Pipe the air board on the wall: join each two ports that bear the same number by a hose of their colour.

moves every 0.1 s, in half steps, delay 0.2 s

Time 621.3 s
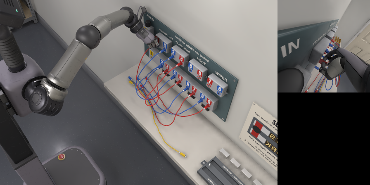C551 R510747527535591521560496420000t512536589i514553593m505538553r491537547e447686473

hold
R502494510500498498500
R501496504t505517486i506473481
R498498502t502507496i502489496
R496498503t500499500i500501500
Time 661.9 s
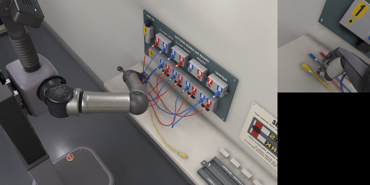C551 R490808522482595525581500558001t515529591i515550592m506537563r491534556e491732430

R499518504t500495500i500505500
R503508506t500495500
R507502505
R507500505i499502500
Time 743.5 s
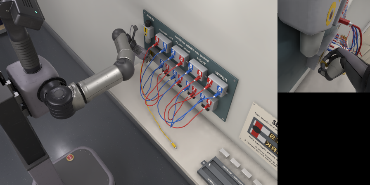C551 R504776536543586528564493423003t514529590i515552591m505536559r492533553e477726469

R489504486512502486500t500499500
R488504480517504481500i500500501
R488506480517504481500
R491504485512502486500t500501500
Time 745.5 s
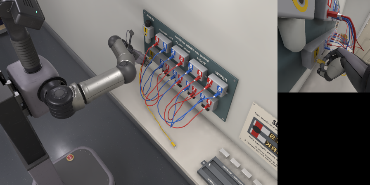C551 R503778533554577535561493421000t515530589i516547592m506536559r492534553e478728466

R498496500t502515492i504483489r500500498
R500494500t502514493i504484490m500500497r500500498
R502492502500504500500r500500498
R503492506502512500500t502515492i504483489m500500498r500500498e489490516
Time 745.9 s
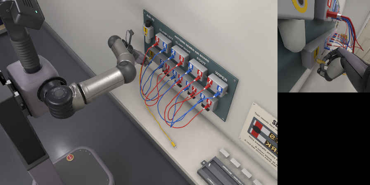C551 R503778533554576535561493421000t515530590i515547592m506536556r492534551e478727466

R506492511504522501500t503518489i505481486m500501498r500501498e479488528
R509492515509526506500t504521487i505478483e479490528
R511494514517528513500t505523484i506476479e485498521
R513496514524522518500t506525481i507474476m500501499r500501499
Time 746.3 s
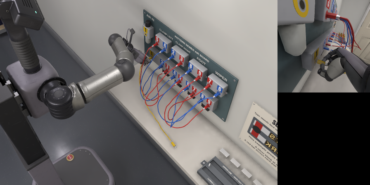C551 R503777533556576532555495417000t513530589i515547593m506537554r492535548e477726468

R514496512530514523500t508527479i508473473
R514496510535506524500t508527479
R514496508535502526500
R514496508530502521500i508471472
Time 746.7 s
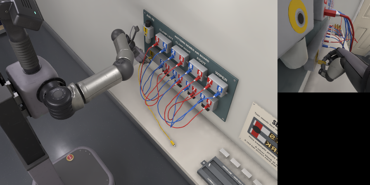C551 R503777534550578538544515411000t511532589i515548593m506538552r492536547e478726467

R514496508521502517500
R514498508507500505500
R514498510493500493500
R514500510479500483500
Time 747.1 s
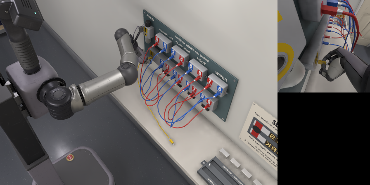C551 R503776534542577548541531414000t510533589i515549593m506538552r492536547e481726463

R514500512472500477500
R514500512467500473500
R514500510467500471500
R514498510471502475500
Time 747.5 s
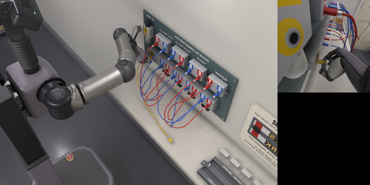C551 R503777535549578539543517411000t510533588i515549593m506538552r492536547e479726466

R514498508476500480500
R511498506490500492500
R511498504507500503500
R511498504521502515500
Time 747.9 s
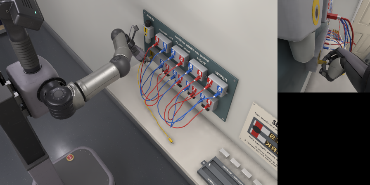C551 R504777535559577526544496410000t510533588i515549593m506538552r492536547e473726473

R511498504528502521500
R511498506533500525500
R511498506535500526500
R511498506533500525500
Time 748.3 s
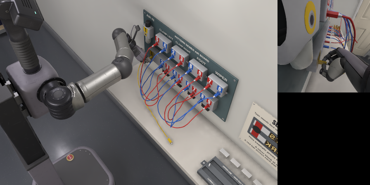C551 R504777535551578536543512411000t509533588i515549593m506538552r492536547e476726469

R509498506526500520500
R509498506517500513500
hold
hold
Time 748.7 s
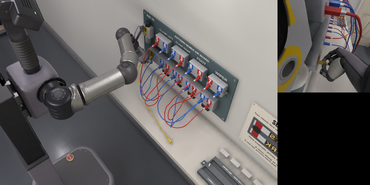C551 R504776535543577547540531414000t508533589i515549592m506538552r492536547e480726464

hold
R505498505
R502498502t511525480i508472475
R500498500t509519487i506477482m500499502r500499501
R498498500t507504498i502491494m500499505r500498505
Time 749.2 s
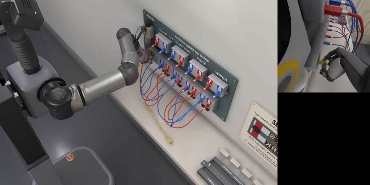C551 R504776535541577549540533414000t508533589i515549592m506538552r492536547e481726462

Rt505493502i500504499m500499508r500498506
R498496500t506496501i500503499m500501506r500499505
R498494498t505487502i499511500m500500505r500500506
R492490491t501488501i498513499r500500505
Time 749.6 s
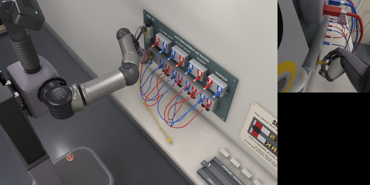C551 R504776535541577549540533415001t512530590i515550591m506537558r492534552e482725461

R477478474t500491501i499509500r500500504e513494479
R458468457500502498500t499497499i500503500e518480466
R433464441498506498500r500500499
R411468430496510501500i500499500r500500498
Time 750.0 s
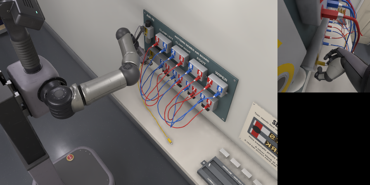C551 R503775534541577549540533415018t515518591i514562591m506537562r492534557e483725460

R393482425492514501500
R387490422490516502500
R390500418488520500500
R397508411488520502500
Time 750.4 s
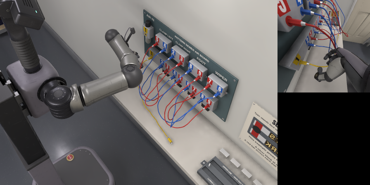C551 R490770523543578546536532412018t514518590i514561591m506537562r492534556e485722455

R409514400488520502500e472362515
R422520392488520502500e453318520
R444524380488524500500
R463530368488526500500
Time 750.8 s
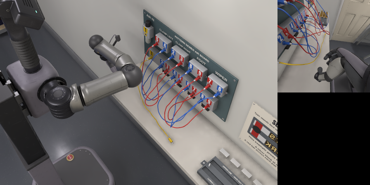C551 R472771508546580537527527408018t514518590i514561591m506537562r492534556e485718455

R487534370488524502500
R508536373489522504500
R527536377489520504500
R540536381488520502500
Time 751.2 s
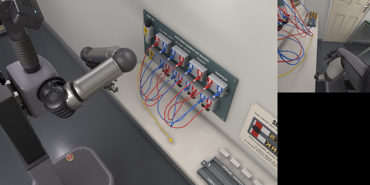C551 R465775487551582526515521404018t514518590i514561591m506537562r492534556e481699454

R555536387490520500500
R564536391490520500500e526518396
R569536396490520502500
R571536398488518502500
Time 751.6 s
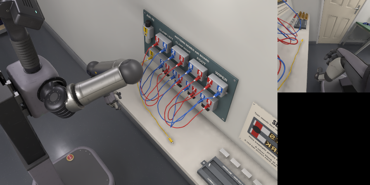C551 R471782466552584515504515401018t514518590i514561591m506537562r492534556e487701440

R576540403488518500500
R581542407490518500500
R584546414490520500500
R588548422490520500500
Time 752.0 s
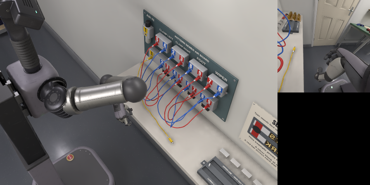C551 R486789446553585503491509401018t514518590i514561591m506537562r492534556e489705418

R593548441490518500500
R597548465490516500500
R597544495492512499500
R591538521494510499500
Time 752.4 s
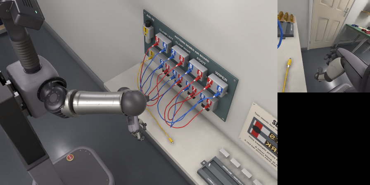C551 R499797434552585493481504402018t514518590i514561591m506537562r492534556e489708411

R573528534
R553518533
R528508521
hold
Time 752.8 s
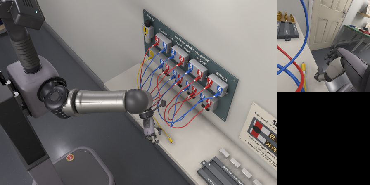C551 R515804435551585486474499403018t514518590i514561591m506537562r492534556e490712418

hold
hold
hold
R514504500
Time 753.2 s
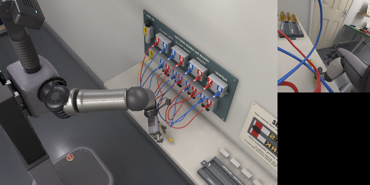C551 R519805437551585486474500403018t514518590i514561591m506537562r492534556e491713421

R532512498
R542520499
R540524499502500500500
R526526499
R512524500
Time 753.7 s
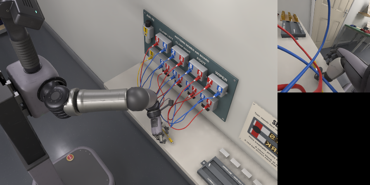C551 R523807437551585486474500403018t514518590i514561591m506537562r492534556e491715422

R502516500500500500500
hold
hold
Rt500504500i500496500
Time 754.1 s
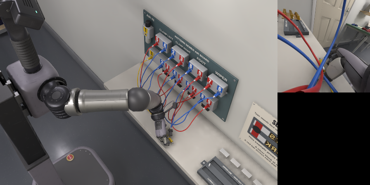C551 R527812437551585487474500403018t514518590i514561591m506537562r492534556e491718424

Rt500505500i500495500
hold
Ri500495500
Ri500495500
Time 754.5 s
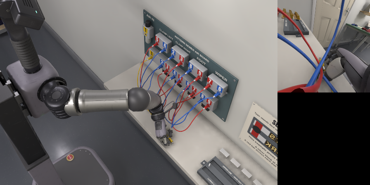C551 R527812437551585487474500403013t514521590i514557591m506537562r492534556e491718424

Rt500502500
Rt500502500i500495500
Rt500503500i500495500
Rt500503500i500495500
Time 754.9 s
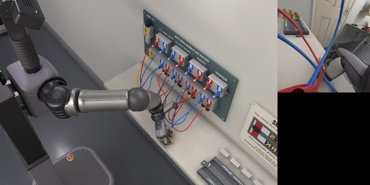C551 R527812437551585487474500403008t514524590i515552592m506537562r492534556e491718424

Rt500499500i500499500
Rt501506497i501495497m500500499r500500498
Rt501508496i502493495m500500497
Rt501510496i502491495r500500497
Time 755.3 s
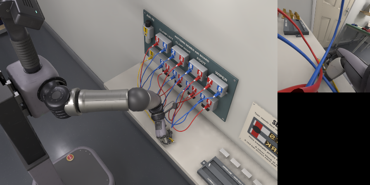C551 R526812437551585487474500403005t514525591i515549592m506537562r492534556e491718424

Ri501493497m500500497
Rt500507497i500494498m500500497r500500498
R498488500t500504499i500497500r500500498
R498476502t500501501i500500502m500500498r500500498
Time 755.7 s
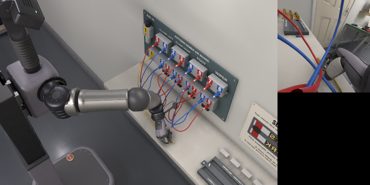C551 R527811437551585487474500403000t516532588i517542588m506537558r492534553e491718424

R503460504i500499501r500501499e498484478
R505456505t500502500i500498500m500500501e497478482
R503466506t500504499i501497499e498484486
Rt500505498i501496498
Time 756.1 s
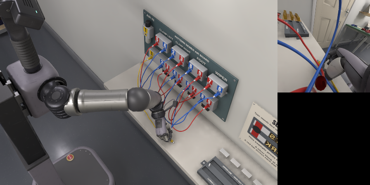C551 R527807437551585487474500403000t515532589i516542590m506537556r492534551e491716423

Rt500506498i501495498
R500498500i500494497
Rt501507497i500494497
R498498500t501508496i499493496
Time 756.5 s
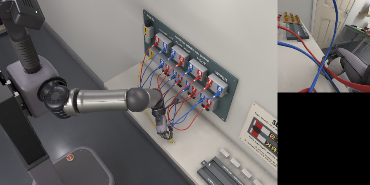C551 R527804437551585487474500403000t515533590i518541590m506537557r492535551e491714421

R486498502t501505497i499496497m500500501r500500501
R472496505t500496501i499505500m500500503r500499503
R460496505t500487501i498516501m499500504r500499504
R456494506t500485502i497519501m499500504r500499504
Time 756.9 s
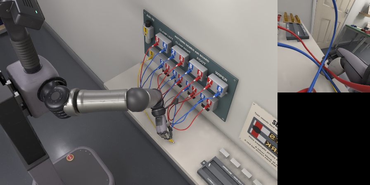C551 R526804438551585487474500403000t514533590i517541590m506537558r492535551e491714421

R464496504
Rt500494500i498507500m500500501
R490498502
hold
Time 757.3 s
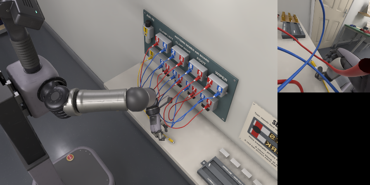C551 R520804438551585487474500403016t514519591i515559591m505537562r492533556e491713421

hold
hold
hold
hold
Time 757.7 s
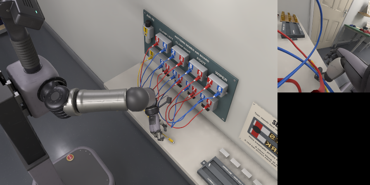C551 R520804438551585487474500403018t514518591i514561591m505537562r492533556e491713421

hold
R511510496t500504500i500496500
R525524492500498500500t500506498i501495498m500500499r500500499
R536536487t500503500i500497500m501500500r500501500
R536540487t500506498i501494498m500500499r500500499
R525536492500498500500t501513495i502487495m500500498r500500498
